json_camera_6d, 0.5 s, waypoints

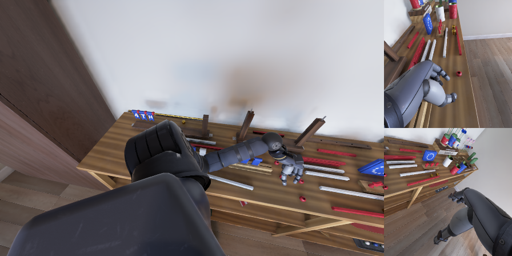R 502 297 146, 0 70 72, 94 -25 24, 96, tips 15 -12 123, 21 106 124, 4 106 125, -13 107 122, -28 104 102. L 426 233 557, 5 96 28, -99 9 -13, 22, tips 15 -22 125, 15 -73 126, 6 -44 74, -10 -41 66, -21 -39 60. Base. Head 70 46. Camera 1489, 0 -70 -72
{"right": {"position": [0.502, 0.297, 0.146], "rotation": [-0.341, -0.674, 0.655, 0.940, -0.245, 0.237], "gripper": 0.096, "thumb": [0.015, -0.012, 0.123], "index": [0.021, 0.106, 0.124], "middle": [0.004, 0.106, 0.125], "ring": [-0.013, 0.107, 0.122], "little": [-0.028, 0.104, 0.102]}, "left": {"position": [0.426, 0.233, 0.557], "rotation": [0.152, 0.274, -0.950, -0.987, 0.089, -0.132], "gripper": 0.022, "thumb": [0.015, -0.022, 0.125], "index": [0.015, -0.073, 0.126], "middle": [0.006, -0.044, 0.074], "ring": [-0.010, -0.041, 0.066], "little": [-0.021, -0.039, 0.060]}, "base": [0.000, 0.000, 0.000], "head": [1.222, 0.801]}

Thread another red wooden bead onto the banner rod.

{"right": {"position": [0.501, 0.297, 0.146], "rotation": [-0.342, -0.675, 0.654, 0.940, -0.245, 0.238], "gripper": 0.096, "thumb": [0.015, -0.012, 0.123], "index": [0.021, 0.106, 0.124], "middle": [0.004, 0.106, 0.125], "ring": [-0.013, 0.107, 0.122], "little": [-0.028, 0.104, 0.102]}, "left": {"position": [0.495, 0.291, 0.555], "rotation": [0.071, 0.218, -0.973, -0.996, 0.064, -0.058], "gripper": 0.022, "thumb": [0.015, -0.021, 0.125], "index": [0.015, -0.072, 0.126], "middle": [0.006, -0.044, 0.073], "ring": [-0.010, -0.041, 0.067], "little": [-0.021, -0.040, 0.059]}, "base": [0.000, 0.000, 0.000], "head": [1.220, 0.800]}
